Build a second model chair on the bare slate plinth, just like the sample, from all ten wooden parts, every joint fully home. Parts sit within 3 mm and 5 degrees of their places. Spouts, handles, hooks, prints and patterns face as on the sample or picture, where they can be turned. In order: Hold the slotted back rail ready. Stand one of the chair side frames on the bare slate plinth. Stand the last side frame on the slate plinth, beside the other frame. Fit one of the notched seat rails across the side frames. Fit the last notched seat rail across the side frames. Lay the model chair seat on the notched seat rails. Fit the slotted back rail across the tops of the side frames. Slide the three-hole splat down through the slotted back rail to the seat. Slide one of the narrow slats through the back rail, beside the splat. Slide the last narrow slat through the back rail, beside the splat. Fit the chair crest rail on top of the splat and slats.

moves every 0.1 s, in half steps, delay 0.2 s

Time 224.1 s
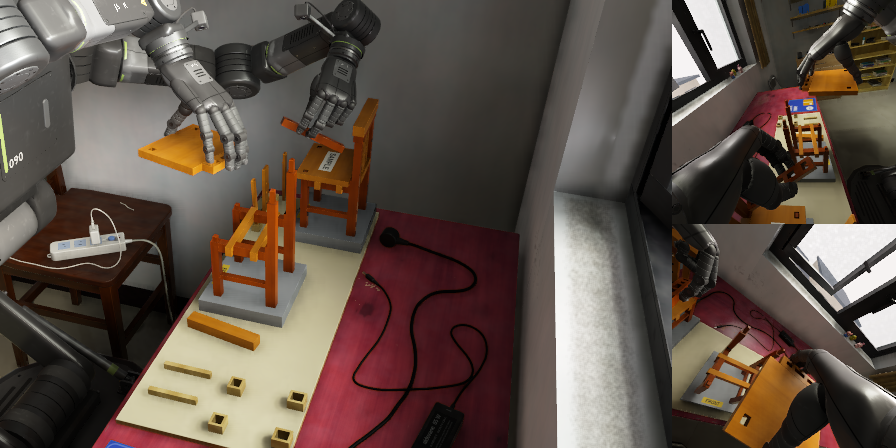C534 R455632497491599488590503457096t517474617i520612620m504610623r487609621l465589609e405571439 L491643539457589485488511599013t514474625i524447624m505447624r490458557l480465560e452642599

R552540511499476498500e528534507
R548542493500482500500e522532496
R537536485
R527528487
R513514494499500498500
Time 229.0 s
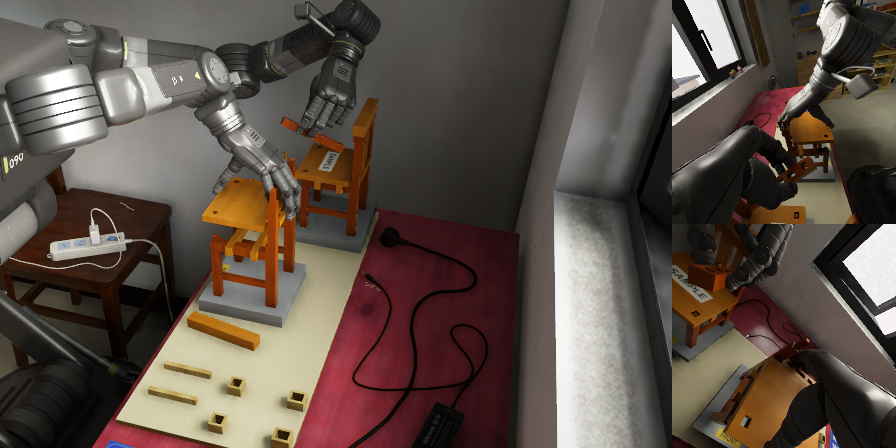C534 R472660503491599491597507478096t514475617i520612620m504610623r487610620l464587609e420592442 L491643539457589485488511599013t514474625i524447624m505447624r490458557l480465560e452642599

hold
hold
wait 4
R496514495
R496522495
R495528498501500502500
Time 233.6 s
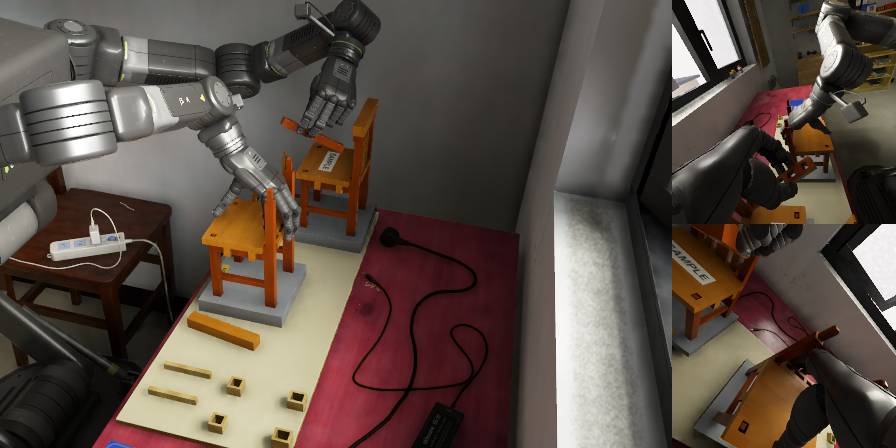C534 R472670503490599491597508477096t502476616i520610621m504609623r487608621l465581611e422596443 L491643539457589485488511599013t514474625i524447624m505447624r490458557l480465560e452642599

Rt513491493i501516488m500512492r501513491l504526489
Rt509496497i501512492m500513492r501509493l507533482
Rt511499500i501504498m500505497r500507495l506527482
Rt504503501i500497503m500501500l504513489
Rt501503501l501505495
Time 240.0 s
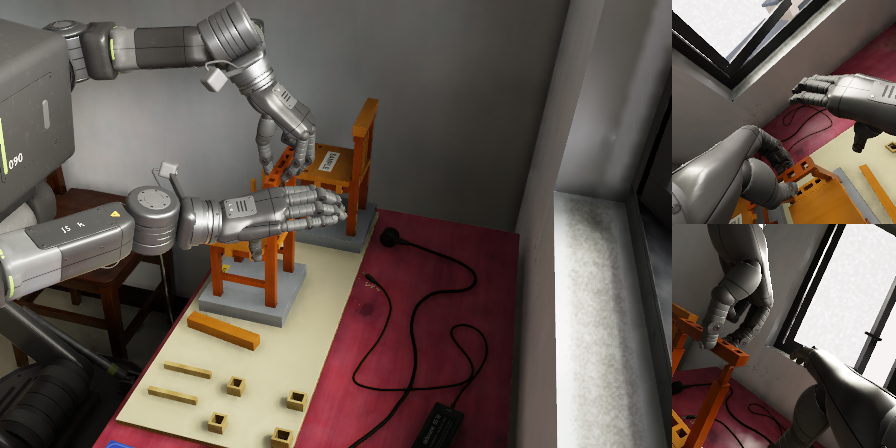C534 R491648465559573535576435505096t515471613i521622613m504623614r487623611l472618591e387621393 L484637490492600503403491524013t514474625i524447624m505447624r490458557l480465560e458616569

hold
L497498503
hold
hold
L499498503500502500500
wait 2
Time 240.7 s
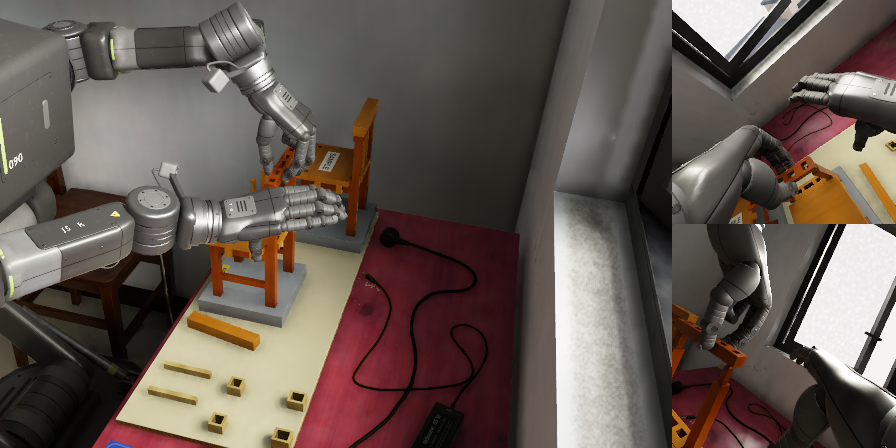C534 R491648465559573535576435505096t515471613i521622613m504623614r487623611l472618591e387621393 L484637490491600503404490524013t514474625i524447624m505447624r490458557l480465560e458616569

hold
hold
L498498501
hold
hold
L499498503
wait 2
L499502503
L499506503
L497508503
L497508503
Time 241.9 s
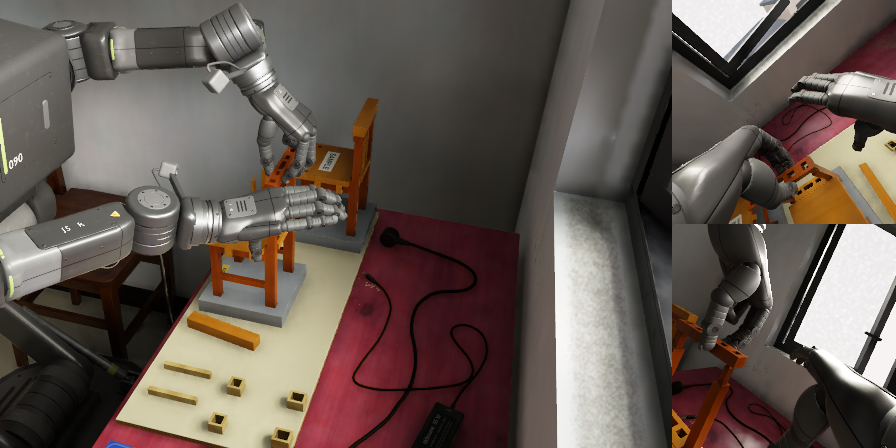C534 R491648465559573535576435505096t515471613i521622613m504623614r487623611l472618591e387621393 L484638490491600503404490525013t514474625i524447624m505447624r490458557l480465560e458616569

hold
hold
hold
hold
hold
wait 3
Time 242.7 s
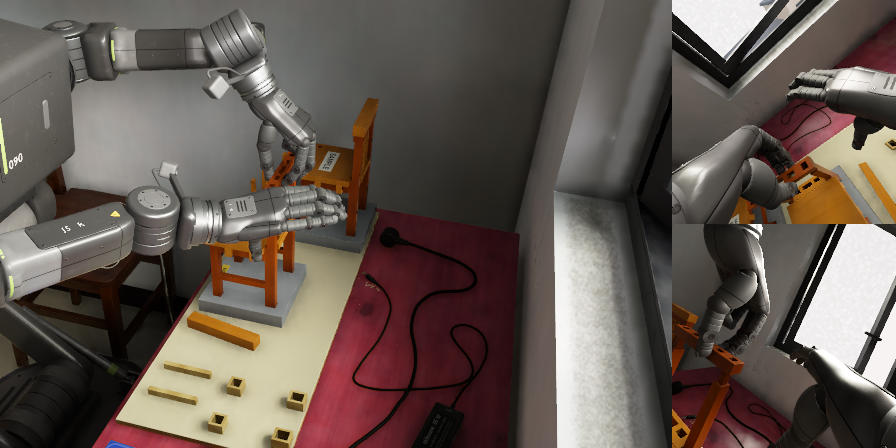C534 R491648465559573535576435505096t515471613i521622613m504623614r487623611l472618591e387621393 L484640490491600503404490525013t514474625i524447624m505447624r490458557l480465560e458617569

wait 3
L499504503
L499510503499500498500
L499514503
L499514503
L498514501
L496512502
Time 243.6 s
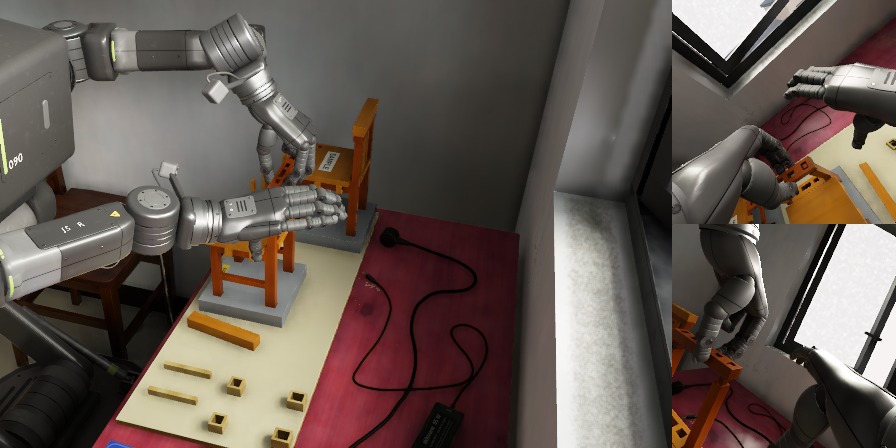C534 R491648465559573535576435505096t515471613i521622613m504623614r487623611l472618591e387621393 L484642490492600503404491525013t514474625i524447624m505447624r490458557l480465560e458619569

L497508503497500499500
hold
hold
L498502501
hold
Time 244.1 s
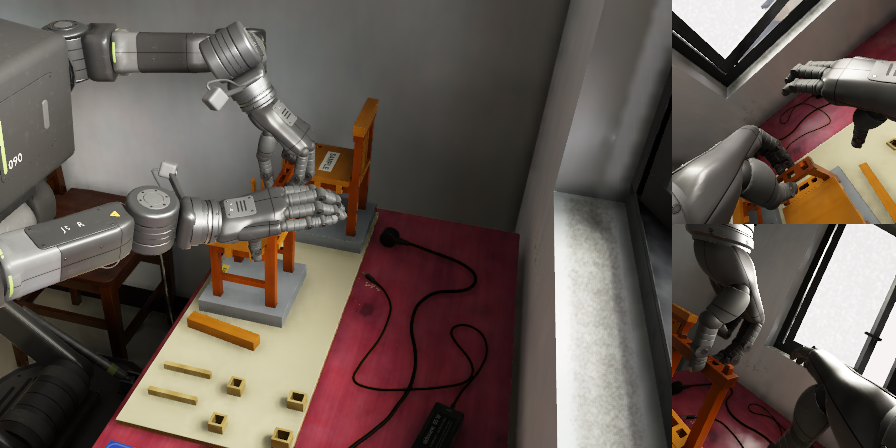C534 R491648465559573535576435505096t515471613i521622613m504623614r487623611l472618591e387621393 L484644490492600502404492525013t514475625i524447624m505447624r490458557l480465560e458621570

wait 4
L499504503496500502500
L498506505490500502500
L498506505
hold
hold
hold
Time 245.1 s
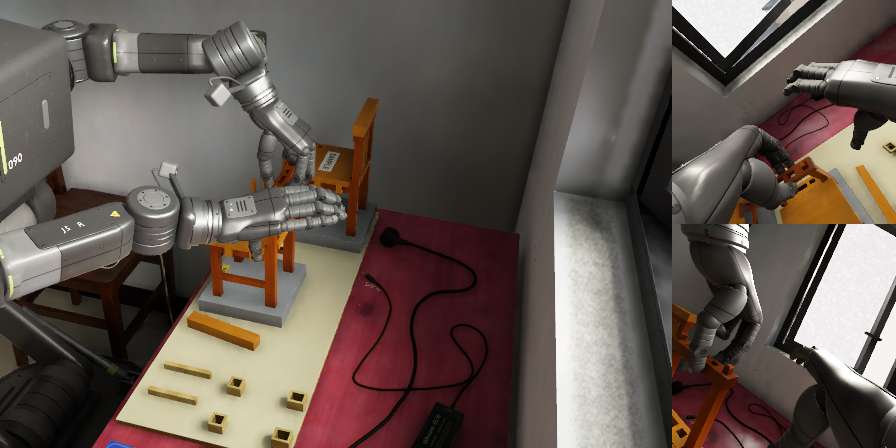C534 R491648465559573535576435505096t515471613i521622613m504623614r487623611l472618591e387621393 L484644490491600498404492525013t514475625i524447624m505447624r490458557l480465560e458622572

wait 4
Lt501491498i499504498m500504498
Lt501500500i500501500m500501500
Lt500501500i500499500m500499500
Lt500501500i500498500m500498500
Lt500501500i500497500m500497500
Lt500502500i500497500m500497500
Lt500505499i500488501m500488501r500502502l500499500
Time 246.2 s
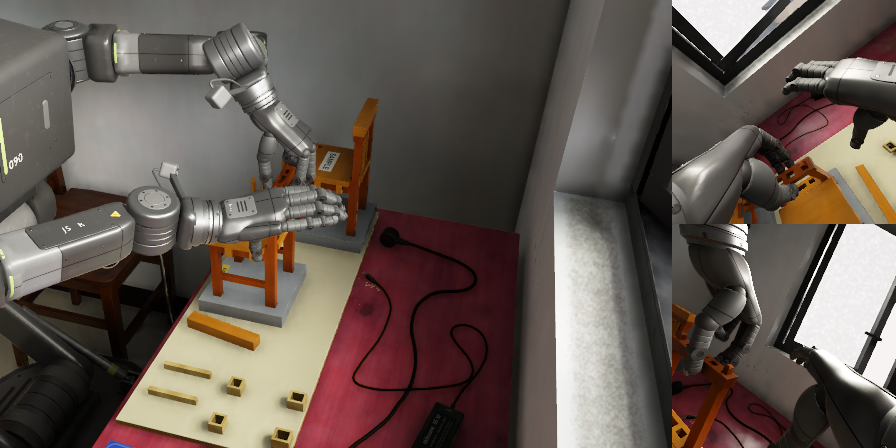C534 R491648465559573535576435505096t515471613i521622613m504623614r487623611l472618591e387621393 L484645490491600498404491525017t514477626i524446624m505446624r490458557l480465560e458622572

Lt501502499i500487501m501487501r500502506
Lt501498499m501489501l500498501
Ll500499500
Lt501497500i500498500r500500502l500499500
Lr500500502l500499500
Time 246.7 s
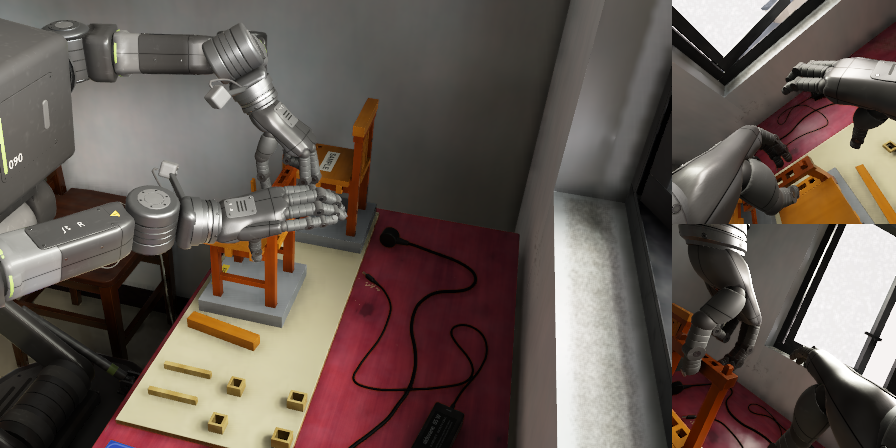C534 R491648465559573535576435505096t515471613i521622613m504623614r487623611l472618591e387621393 L484645490491600498404492525033t514480625i524433625m506433625r491460561l480464560e458622572

Lt500499500
L498498501t500499500m500499500r500500502l500499500
Ll500499500
Lr499500502
Ll500499500
Ll500499499
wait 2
L501474506t500494500i500504500m500505500
L501452513
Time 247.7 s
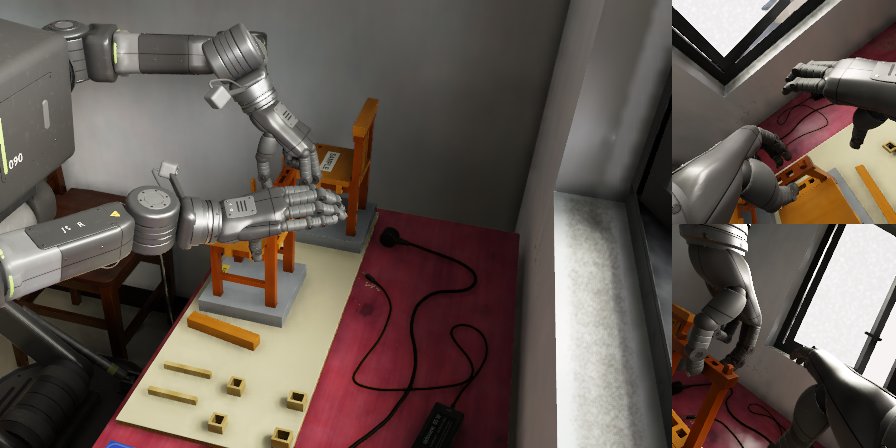C534 R491648465559573535576435505096t515471613i521622613m504623614r487623611l472618591e387621393 L484645490491600498404492525032t515477625i524431625m506430625r490460566l479461560e458622572

L494456538t500499500i500504500
L487476568499500498500t500496499i500501500
L482490590500500496500t501487496i499505499m500505498r500499498l500500498e493502580
L480496600t500497499i500501500m500501500r501500500l501500500e485492597
L478498600501500497500t501489497i499506499m500506498r500500498l500500499e477488603
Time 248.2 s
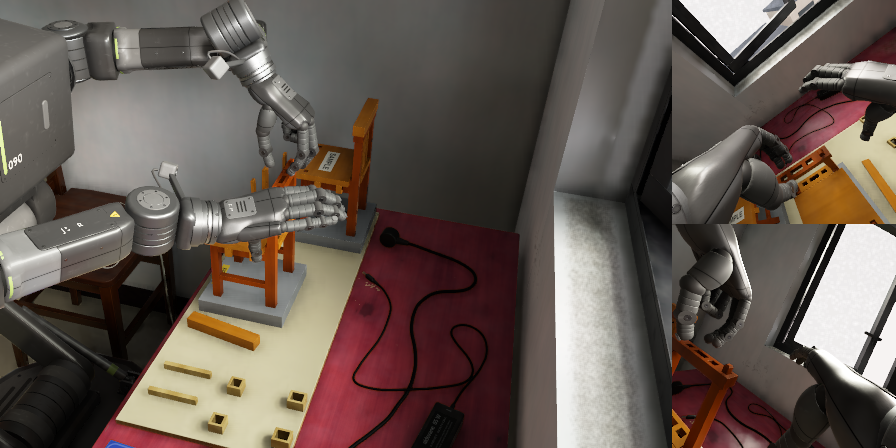C534 R491648465559573535576435505096t515471613i521622613m504623614r487623611l472618591e387621393 L482637500492600498404493526022t515472624i524435625m506435625r490460566l479461559e458620578

L477498599t499506502i501499501m500499501r500500501l500500501e472496597
L477496599501500497500t500497499i500502499m500502499r500500499l500500499
L477498599501500497500t499507502i501497500m500497501r500500501l500500501
L478506596501500497500i500498500r500500501
L480514591i500498501
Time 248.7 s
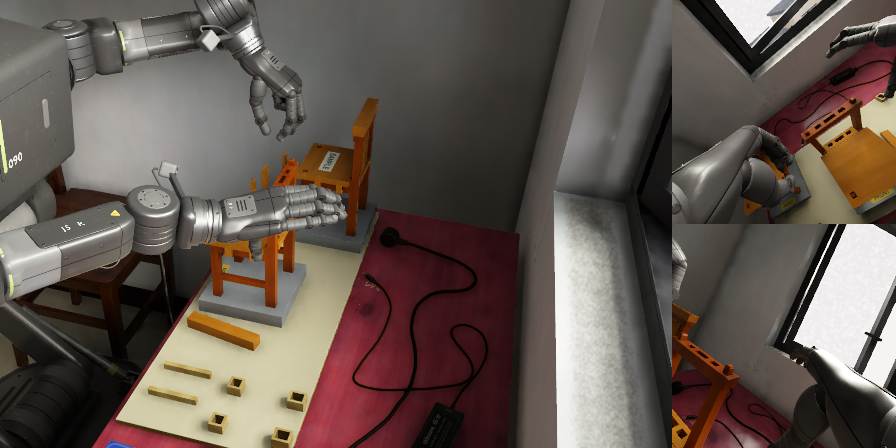C534 R491648465559573535576435505096t515471613i521622613m504623614r487623611l472618591e387621393 L477637527496600498403496525012t515465623i524439625m506439624r490460565l478461559e451619605

L481530582501500497500
L483548572
L486564564501498497500
L487574557501498497500
L487580552501500497500
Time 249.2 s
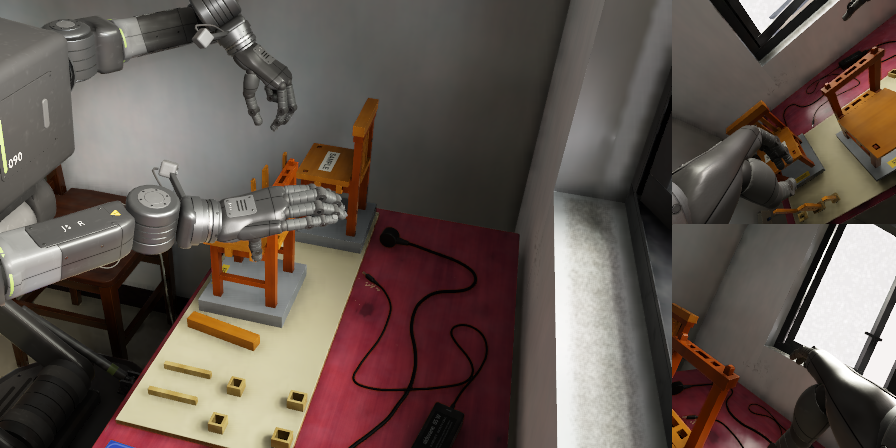C534 R491648465559573535576435505096t515471613i521622613m504623614r487623611l472618591e387621393 L472646550498600498403499525019t515470624i524436625m506437625r490460566l478461559e437625628

L488580550501500497500
L491572537501500497500
L492560521
L496534506
L498510501
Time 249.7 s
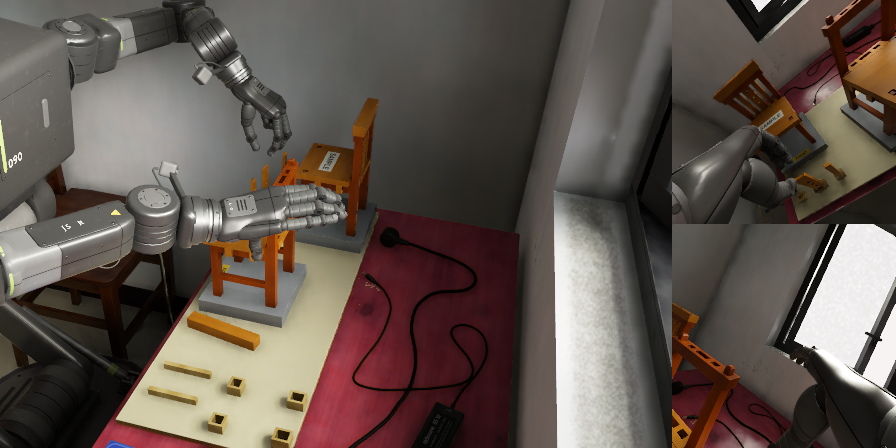C534 R491648465559573535576435505096t515471613i521622613m504623614r487623611l472618591e387621393 L470667563500600499403501525019t515470624i524436625m506437625r490460566l478461560e419630642

hold
hold
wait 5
L498498496
hold
hold
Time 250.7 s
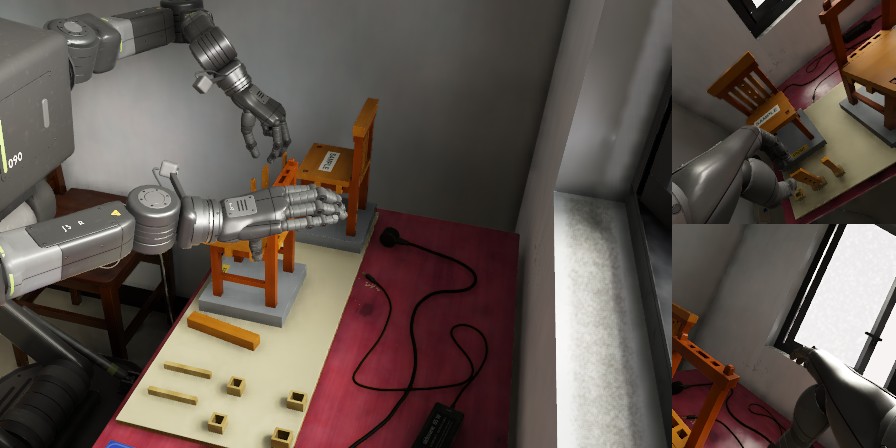C534 R491648465559573535576435505096t515471613i521622613m504623614r487623611l472618591e387621393 L470670563500600499403501525019t515470624i524436625m506437625r490460566l478461560e417631643

hold
L501514497500498500500
L505532496502494499500
L504538498
L500532500
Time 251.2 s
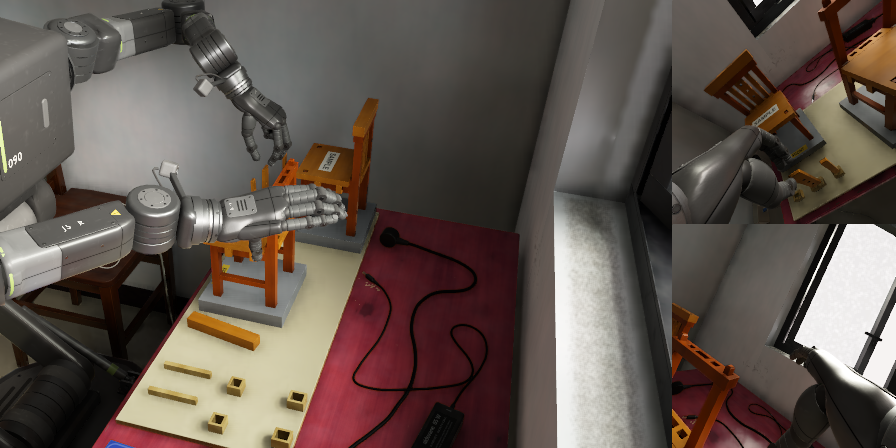C534 R491648465559573534576435505096t515471613i521622613m504623614r487623611l472618591e387621393 L470673562500600499403501523019t515470624i524436625m506437625r490460566l478461560e418631643

L497518499
hold
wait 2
Lt500495500i500505500m500504500
hold
Li500505500
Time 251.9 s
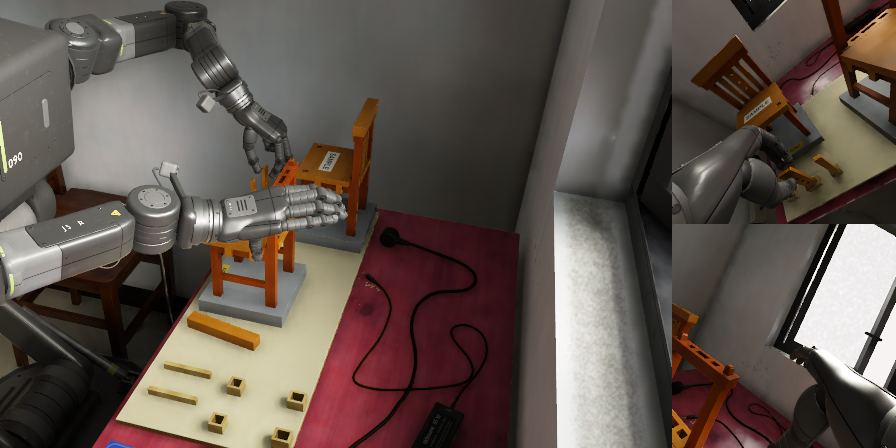C534 R491648465559573534576435505096t515471613i521622613m504623614r487623611l472618591e387621393 L471678562501600500402501522019t515470624i524436625m506437625r490460566l478461560e419634642

Lt500496500i500505500m500504500
Lt500496500i500505500m500504500
Lt500496500i500505500m500504500
Lt500496500i500506500m500504500
Lt500501500i500501500m500504500
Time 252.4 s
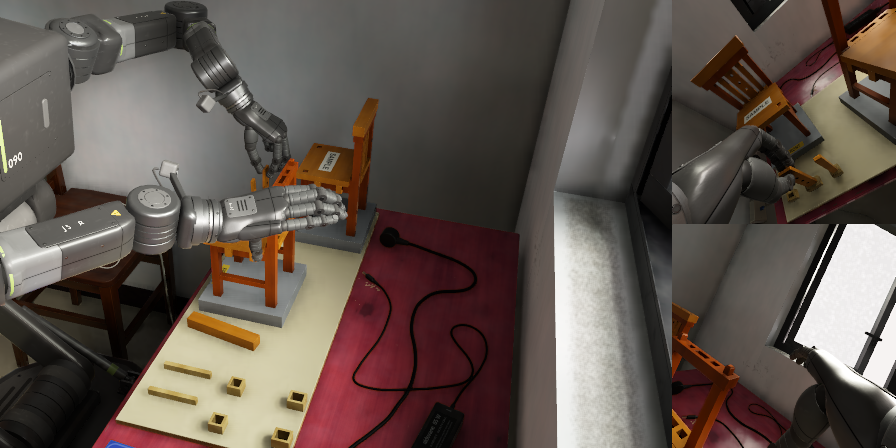C534 R491648465559573534576435505096t515471613i521622613m504623614r487623611l472618591e387621393 L471678562501600500402501522006t515464624i524444626m506443625r490460566l478461560e419634642

Lt501493498i499504498m500502499
Lt502480492i498508496m500506496r500500497l501500498
Lt504469486i497513494m499510494
Lt504469485i496515493m499512493r500500497l501499497
Lm499513493r500500497
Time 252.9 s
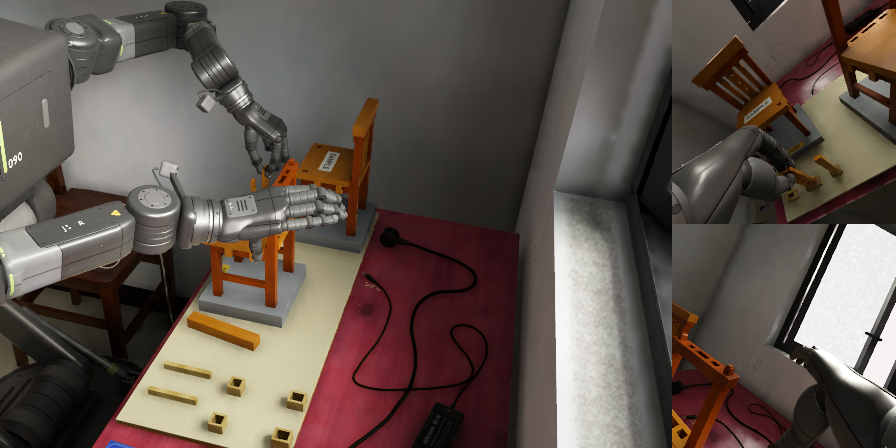C534 R491648465559573535576435505096t515471613i521622613m504623614r487623611l472618591e387621393 L471678562501600500402501522002t515462624i524446625m506445625r490460566l478461559e419634642

Lt504471486i496516493r500500497l501500498
Lr500500497l500500498
Lr500500497l500500498
hold
Lt505471486i493512494m499515492r500499497l500499498
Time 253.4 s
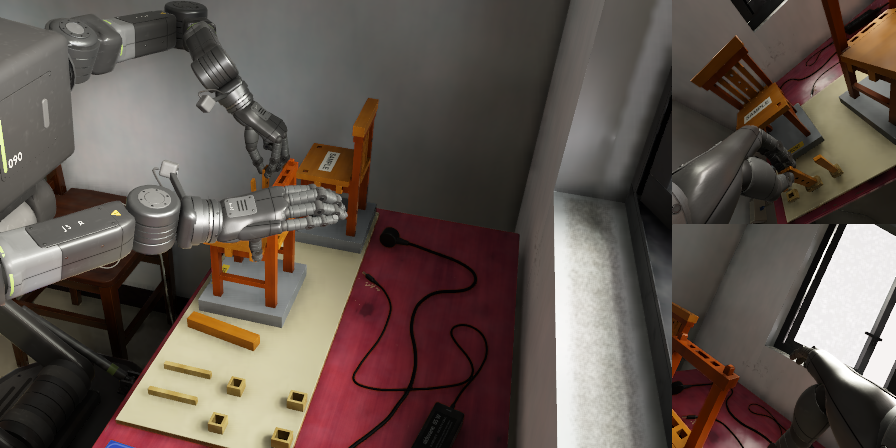C534 R491648465559573535576435505096t515471613i521622613m504623614r487623611l472618591e387621393 L471678562501600500402501522000t515461624i527447625m506445624r490460561l479460555e419634642

Lt506476489i494509496m500515492l500499498
Lt507480492i495507497m501514494l500499498
Lt509477490i496509496m502515492r500499499l500499498
Lt509478491i496509496m498514493r500499499
L498498501t509480491i496508496
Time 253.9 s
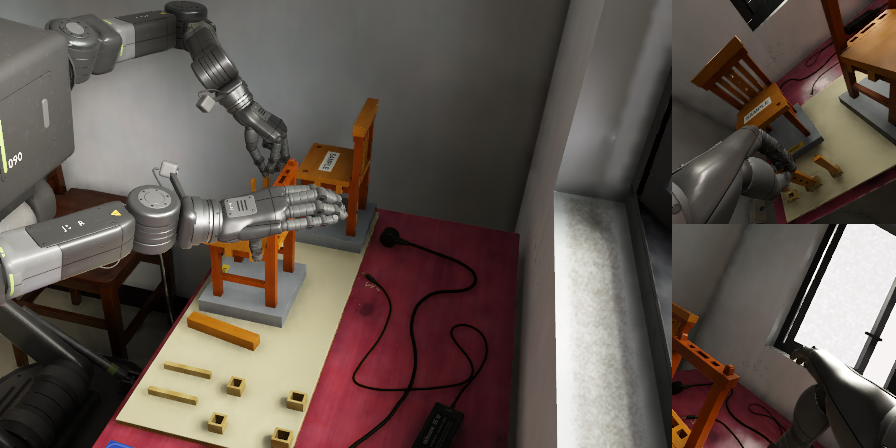C534 R491648465559573535576435505096t515471613i521622613m504623614r487623611l472618591e387621393 L471678562501600500403501522000t511459623i525451624m508444625r490459557l478459552e419634642

Lt510477489i496508496m500516491r499499499
Lt509480491i497507496m498514492l501501504
Li498507497m497515492
Li498505498m497513493l501501503
Ll502502502
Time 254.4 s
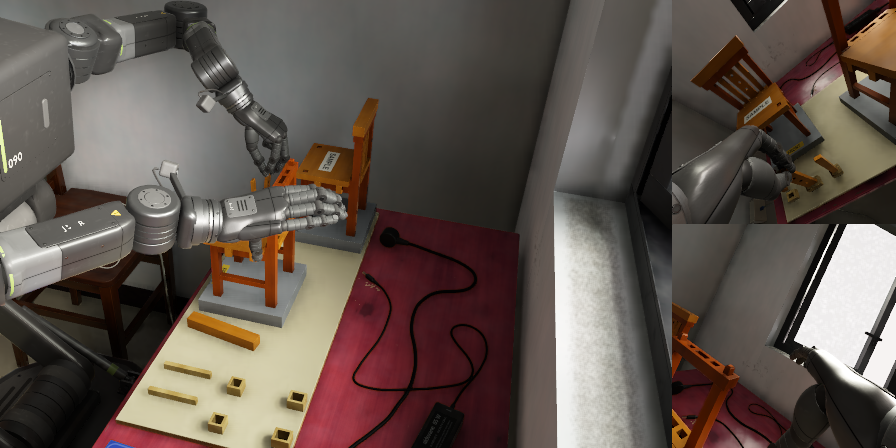C534 R491648465559573535576435505096t515471613i521622613m504623614r487623611l472618591e387621393 L471678562501600500402501522000t512459623i523451624m508444625r490458556l478459551e418634642

Ll502502502
Lt508480492
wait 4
Lt504490497i499503499m500507497l500501501
Lt500501500i500501500m500501500l500499500
Li500499500m500499500l500499500
Lt500501500i500498500m500498500l501500500
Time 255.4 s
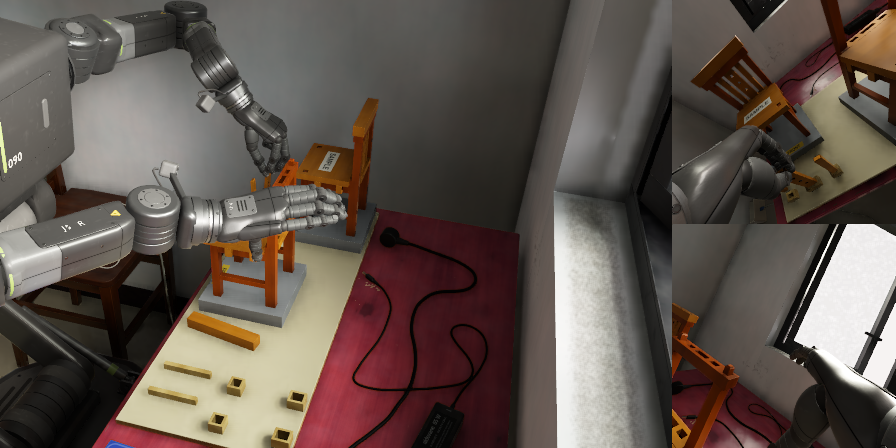C534 R491648465559573535576435505096t515471613i521622613m504623614r487623611l472618591e387621393 L471678562501600500403501522000t512459624i523451624m505443626r490458556l479462556e419634642

Lt501501500i500497500
Lt501502500i500497500m500497500l501500500
Lt502506500i501490500m500494499r500501504l500500501
Lt502506500i501487500m501495499
Lt502505501i501487501m501498500r501503504l500500503
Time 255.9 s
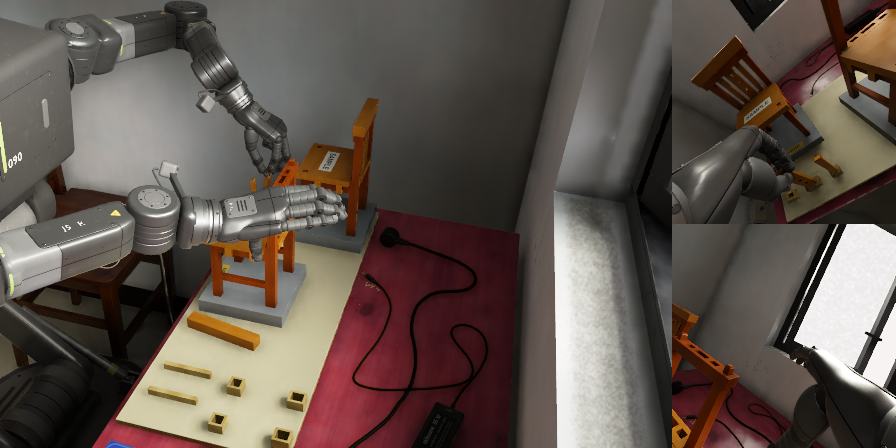C534 R491648465559573535576435505096t515471613i521622613m504623614r487623611l472618591e387621393 L471678562501600500402501522003t512462624i523448624m505439626r490458556l479462556e419634642

Lm501501500r500501505l500500502
Li500500501m501503500r500501505
Lt501501500i500503501l500499501
L498498501i500504500r500500502
Lr500500502
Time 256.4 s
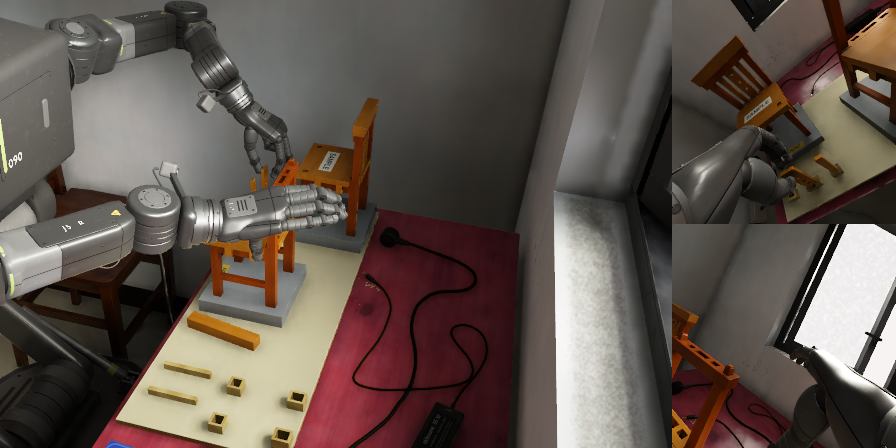C534 R491648465559573535576435505096t515471613i521622613m504623614r487623611l472618591e387621393 L471678562501600500402501522017t514468625i524435625m506437625r490460564l478462559e418634642

hold
hold
L498496501
hold
hold
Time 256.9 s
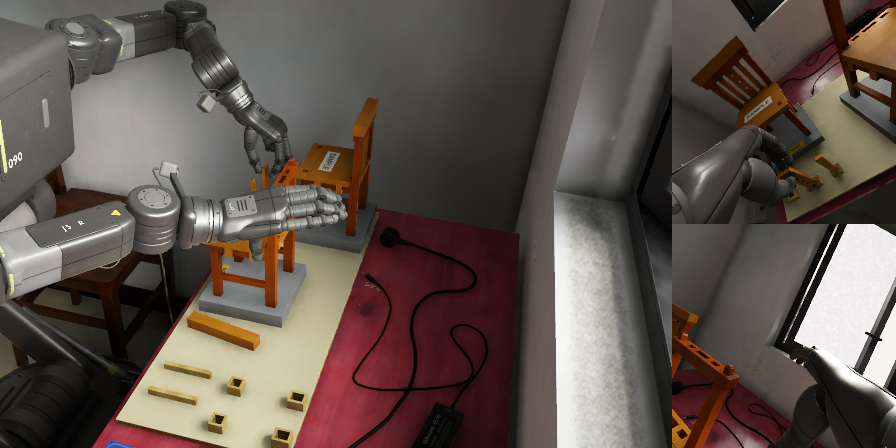C534 R491648465559573535576435505096t515471613i521622613m504623614r487623611l472618591e387621393 L471678562501600500402501522015t515468624i524438625m506438625r490460566l478461559e418633643

hold
hold
hold
hold
hold
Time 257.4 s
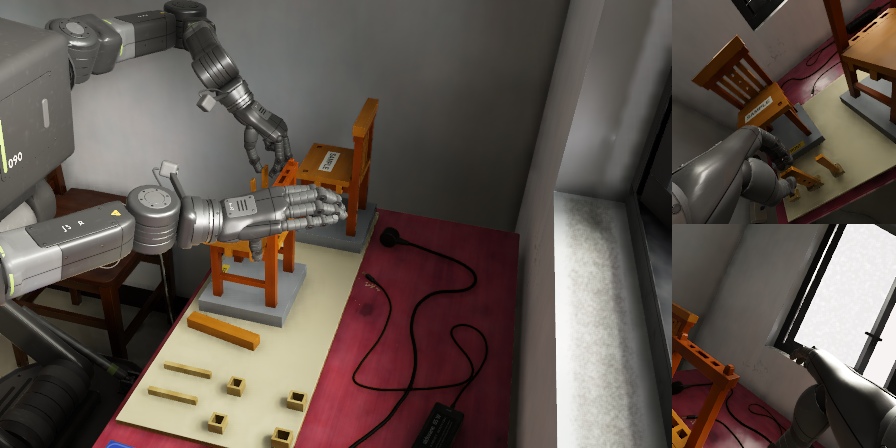C534 R491648465559573534576435505096t515471613i521622613m504623614r487623611l472618591e387621393 L471678563501600500402501522015t515468624i524438625m506438625r490460566l478461559e418633643

hold
L497500499
L497500497
hold
hold
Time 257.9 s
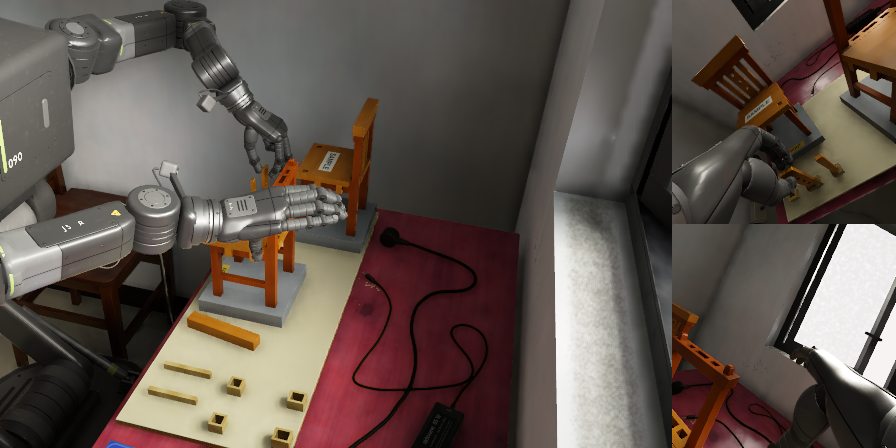C534 R491648465559573535576435505096t515471613i521622613m504623614r487623611l472618591e387621393 L471678563501600500402501522015t515468624i524438625m506438625r490460566l478461559e418633643

hold
Lt500495500i500504500m500505500
hold
Lt500495500i500505500m500505500
Lt500497499i499502499m500502499
Lt501489496i499505498m500505497r500499498l501500498
Lt500497499i500501500m500502499r500499500l501500500
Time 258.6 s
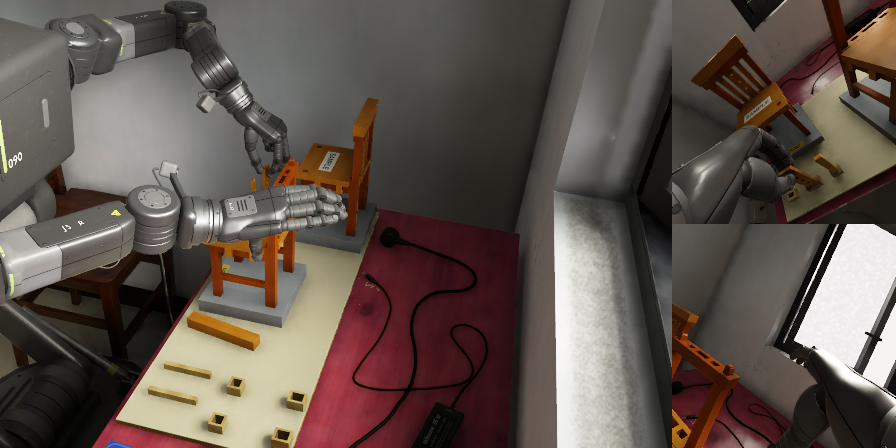C534 R491648465559573535576435505096t515471613i521622613m504623614r487623611l472618591e387621393 L471679562501600500402501522006t515464624i524442625m506443625r490460566l478461559e418634642

Lt501490497i499505499m499505498r500500498l501500499
Lt502482493i498509497m499509496r500500497l500500497
Lt502478491i498511496m499511495l500500497
Lt502480492i498510496r500500497
Lt502482493i498509496m499509496r500500497l501499498
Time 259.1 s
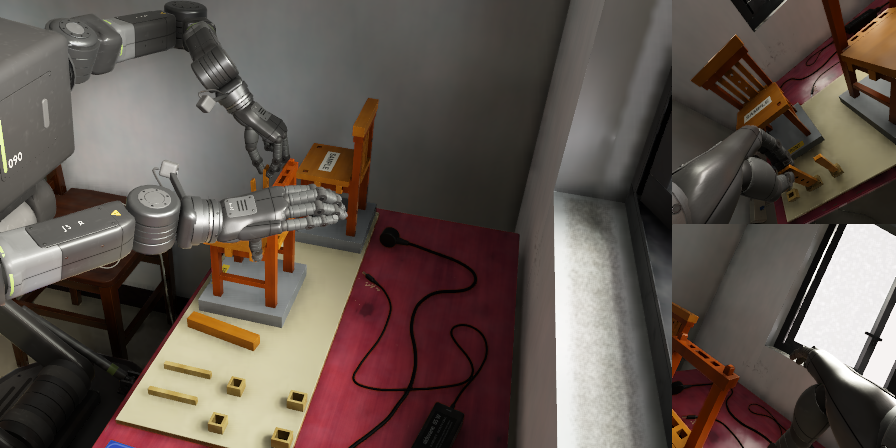C534 R491648465559573534576435505096t515471613i521622613m504623614r487623611l472618591e387621393 L471679562501600500402501522001t515461623i523445625m506445624r490460563l479461557e418634642

Lt502485494i498507497m500507497l501499498
Lt501487495i499506497m500506497r500500497l501499498
Lt501489496i500505498m500506498r500499497l500500498
Lt501490496l500500498
Lm499505498r500499498
Lt501490497l500499499
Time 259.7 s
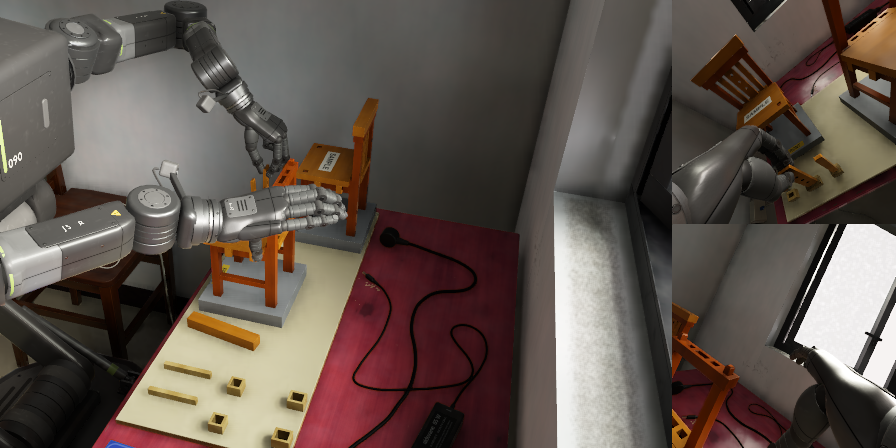C534 R491648465559573534576435505096t515471613i521622613m504623614r487623611l472618591e387621393 L471679562501600500402501522001t515461624i523445625m506445625r490459559l479460553e418634642

Lr500499499l500499499
Lt501488496
Lr499499499l500499499
Lt501490497r499499499
L497490499t501491497i499504499m500504498
L497480499
L497472499t501492497
L497470499
L498476501t500494498i499504499m500503499
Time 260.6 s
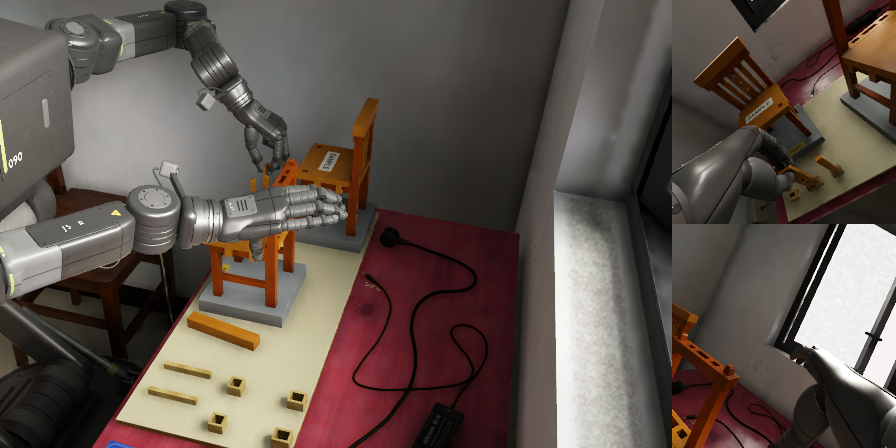C534 R491648465559573534576435505096t515471613i521622613m504623614r487623611l472618591e387621393 L471677562501600500402501522002t515461624i524444625m506445625r490457556l478458551e419633642

Li499503499
Lt500493497i499504498m500503498
L497498499t500492498m500504498
hold
Lt501489497i499505499m500506498
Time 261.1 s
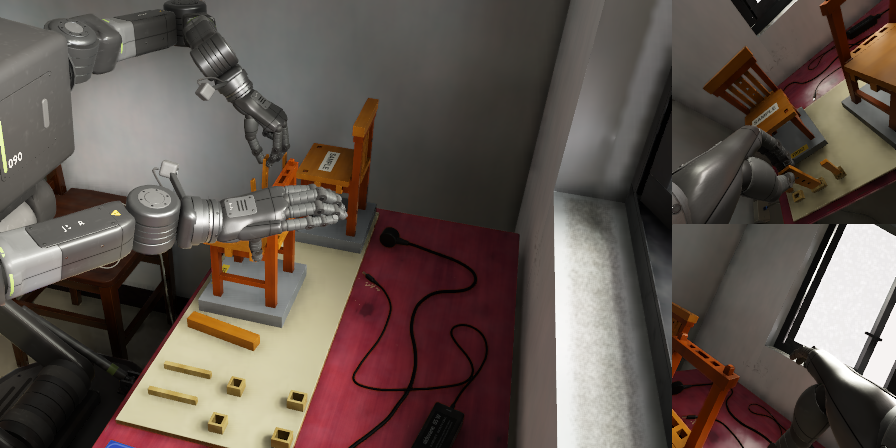C534 R491648465559573535576435505096t515471613i521622613m504623614r487623611l472618591e387621393 L471673562501600500402501522002t515462624i523445625m506445625r490457556l478458551e419632642

Lt501486495i499507498m499507497
Lt501488496i499506498m499506497
Lt501491497i499505498m499505498
L499480498t500495499i499503499m500503499
L499450494498500501500t500497499i500502499m500502499r500500501l501501501
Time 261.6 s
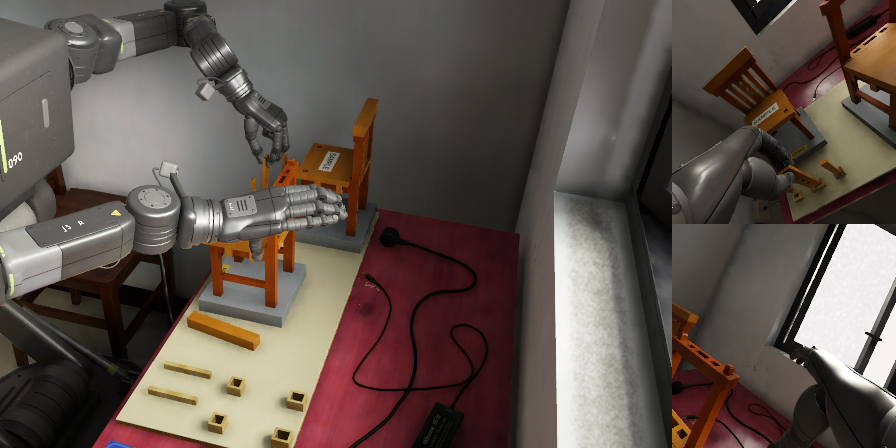C534 R491648465559573535576435505096t515471613i521622613m504623614r487623611l472618591e387621393 L471673562501600500402501522002t515461624i524445625m506445625r490457556l478458551e419632642

L500428487t500497499r500501502l501501502
L502418481t500498499i500501499m500501499r500501503l501501503
L502414477498502501500i500501500m500501500r500501504l500501503e538478473
L502414477t500496499l500501503
L502414477t501492498i499503500m500504499r500500501l500501501
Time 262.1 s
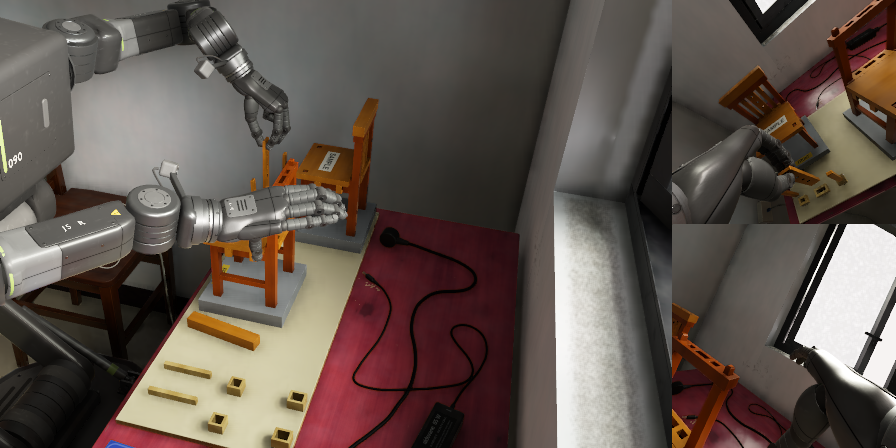C534 R491648465559573534576435505096t515471613i521622613m504623614r487623611l472618591e387621393 L471659560500600499402501522003t515463624i524445625m506445625r490458558l479459553e424630639

L502414477498500501500i499504499m500504498r500499498l501500499
L502414477t501494498l501499498
L502414477497500499500t500496499i499503499m500503499
L502416477t500497499i500502499m500502499r500501500e534462460
L502416477498500501500t500498499r500501502l500501501e524448467
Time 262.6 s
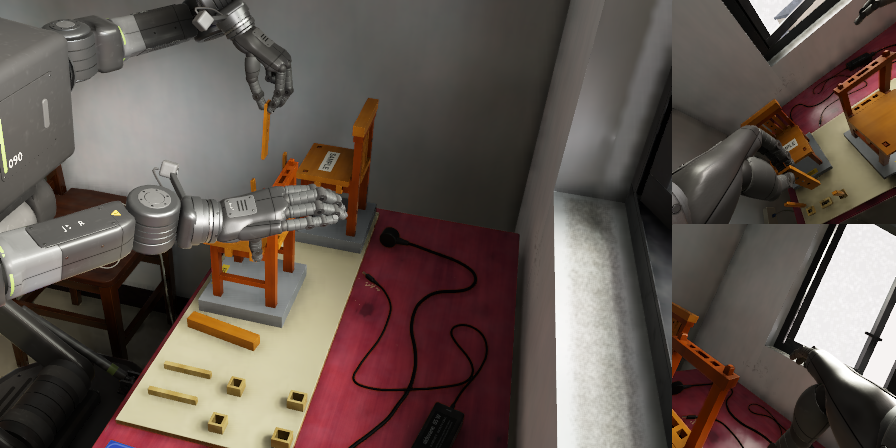C534 R491648465559573534576435505096t515471613i521622613m504623614r487623611l472618591e387621393 L472636554499600497403500523002t515462624i524445625m506445625r490458559l479460554e435623630

L503422472498502501500i500501499m500501499l500501502e517442470
L504428465i500501500r500500503l500501503e515438466
Re500498500 L508446455497500499500e516448459
L510462440t501493498i499503499m500503499r500500501e520458453
L513482428t501491498i499504499m500504499r500500498l501499498e522464448
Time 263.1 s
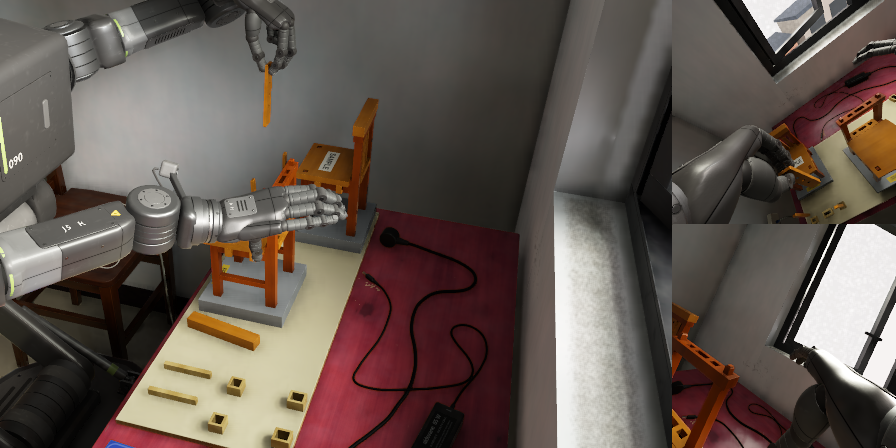C534 R491648465559573534576435505096t515471613i521622613m504623614r487623611l472618591e387621393 L474615546499600496403500524004t515463624i524445625m506445625r490459561l478460555e441609620

L516490420497500499500t501492498e522468443
L515496418t501494499r500500497e524478438
L514498416497502499500t500496499i499503499m499503499r500499498l500500498e525486431
L515500414497502499500t500497499i500502499m499502499r500500499l500500499e523488430
L515498418497500499500t500497499i500501499r500500501l500500501
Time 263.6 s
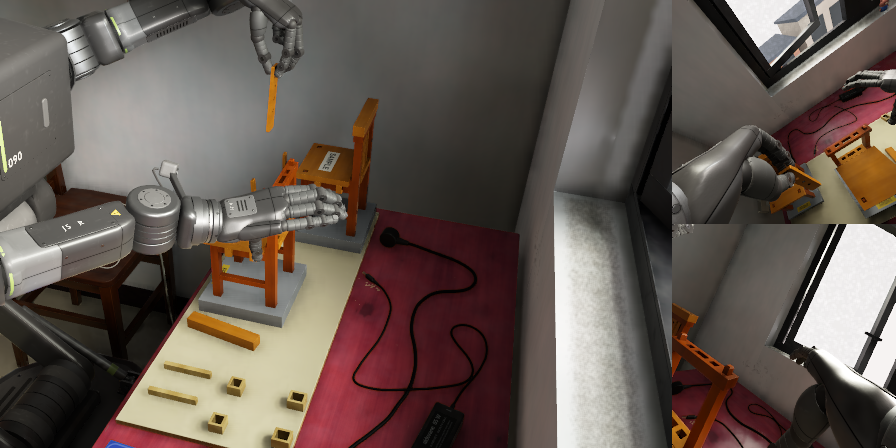C534 R491648465559573534576435505096t515471613i521622613m504623614r487623611l472618591e387620393 L478610529499600494403501524002t515462624i524445626m507445626r490459560l479459554e447599605

L514498421497500499500t500497499m500501499r500501502l500501502
L513500423497500499500t500498499r500500503l500501503
L512508439r500500503
L506518466497500499500i500501500l501500502
L500518487t500496499
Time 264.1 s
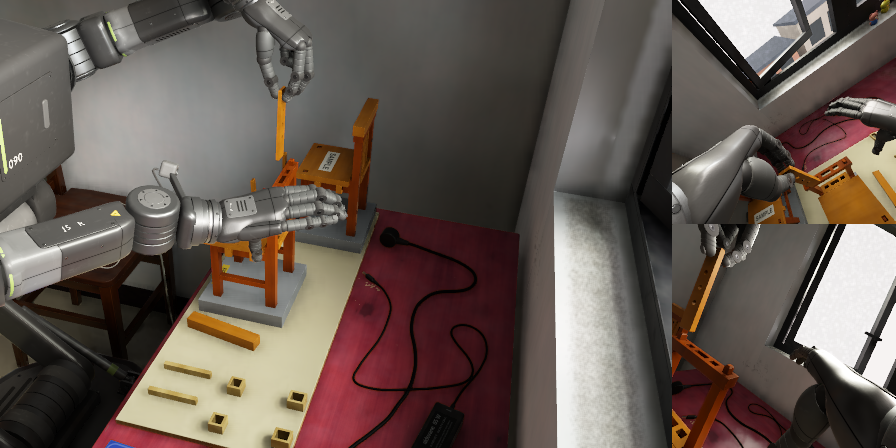C534 R491648465559573535576435505096t515471613i521622613m504623614r487623611l472618591e387621393 L483610504499600492403501524004t515463624i524445625m506445625r490459561l478460555e452596585

L497508499t501493498i499502499m500503499l501500500
Li499503499r500500498l500500498
Lt501494499r500500497
L499498503
Lt500495499l500499499
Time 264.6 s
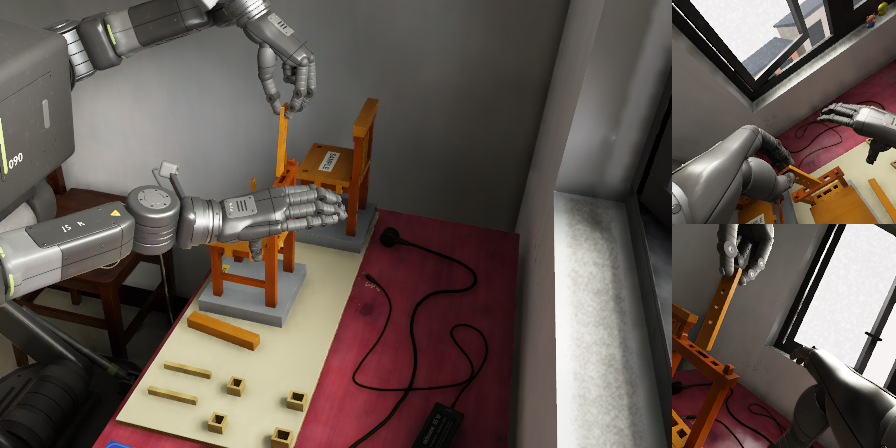C534 R491648465559573535576435505096t515471613i521622613m504623614r487623611l472618591e387621393 L484614498499600491403502524003t515462624i524444625m507445625r490459563l479460556e453598581

Lt500497499i500502499m500502499
Lr500500501
Lt500498499m500501499l501500501
Li500501500r500500502l501501502
Lr500500502
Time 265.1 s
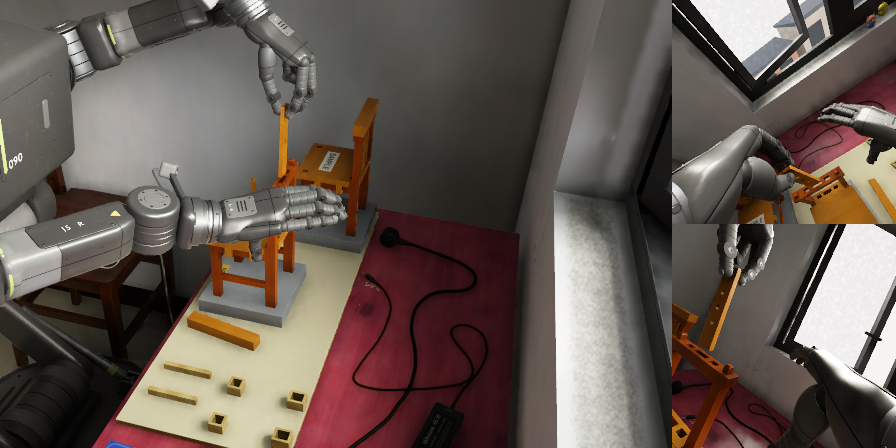C534 R491648465559573535576435505096t515471613i521622613m504623614r487623611l472618591e387621393 L484614498499600491403502524003t515463625i524445625m507445625r490459560l478459554e453598582

L498498505l500501502
hold
hold
hold
hold
